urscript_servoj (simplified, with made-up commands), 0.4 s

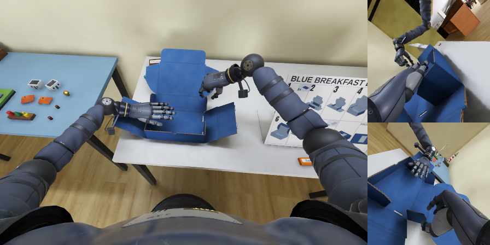R joints 44 32 -42 85 78 -69 -53, 576 -118 112, 14 7 -99, 16 98 10, 18, tips 15 24 124, 15 70 125, 6 43 74, -9 40 66, -21 39 59. L joints 30 34 -42 74 112 -64 -100, 509 114 18, 14 -48 -86, 11 87 -47, 29, tips 56 -104 74, 27 -143 97, 4 -153 102, -17 -145 97, -40 -123 85. Torso joints 719. Base. Head -1 58. Camera 117 -2 635, 53 -1 -85, -2 -100 0
right: servoj([0.7682, 0.5570, -0.7336, 1.4894, 1.3559, -1.2008, -0.9181])
right: rq_move(208)
right: set_thumb([0.015, 0.024, 0.124])
right: set_index([0.015, 0.070, 0.125])
right: set_middle([0.006, 0.043, 0.074])
right: set_ring([-0.009, 0.040, 0.066])
right: set_little([-0.021, 0.039, 0.059])
left: servoj([0.5155, 0.5972, -0.7245, 1.2853, 1.9610, -1.1121, -1.7426])
left: rq_move(177)
left: set_thumb([0.056, -0.104, 0.074])
left: set_index([0.027, -0.143, 0.097])
left: set_middle([0.004, -0.153, 0.102])
left: set_ring([-0.017, -0.145, 0.097])
left: set_little([-0.040, -0.123, 0.085])
set_torso([0.719])
set_base([0.000, 0.000, 0.0000])
set_head([-0.0207, 1.0170])

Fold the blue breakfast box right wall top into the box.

right: servoj([0.7274, 0.5332, -0.7466, 1.4329, 1.3403, -1.1474, -0.9803])
right: rq_move(255)
right: set_thumb([0.016, 0.041, 0.121])
right: set_index([0.017, 0.053, 0.122])
right: set_middle([0.005, 0.043, 0.072])
right: set_ring([-0.010, 0.040, 0.065])
right: set_little([-0.021, 0.039, 0.058])
left: servoj([0.5002, 0.5890, -0.7187, 1.2713, 1.9660, -1.1087, -1.7790])
left: rq_move(175)
left: set_thumb([0.058, -0.103, 0.075])
